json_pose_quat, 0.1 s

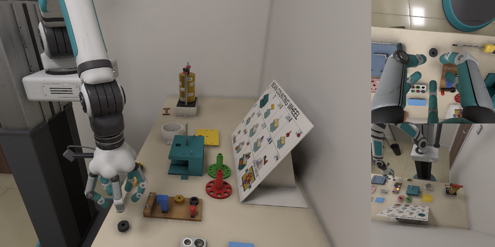R 333 -375 113, 0 0 -100, 79 61 0, 54, tips 0 -35 146, 33 -11 147, 21 28 146, -21 28 146, -33 -11 147. Base. Camera 524 -811 525, -6 90 -44, 100 6 -1
{"arm": {"position": [0.333, -0.375, 0.113], "rotation": [0.002, 0.440, 0.898, 0.001], "gripper": 0.054, "thumb": [0.000, -0.035, 0.146], "index": [0.033, -0.011, 0.147], "middle": [0.021, 0.028, 0.146], "ring": [-0.021, 0.028, 0.146], "little": [-0.033, -0.011, 0.147]}, "base": [0.000, 0.000, 0.000]}

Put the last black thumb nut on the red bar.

{"arm": {"position": [0.331, -0.374, 0.101], "gripper": 0.051, "thumb": [0.000, -0.033, 0.147], "index": [0.029, -0.010, 0.147], "middle": [0.019, 0.026, 0.147], "ring": [-0.019, 0.026, 0.147], "little": [-0.029, -0.010, 0.147]}}
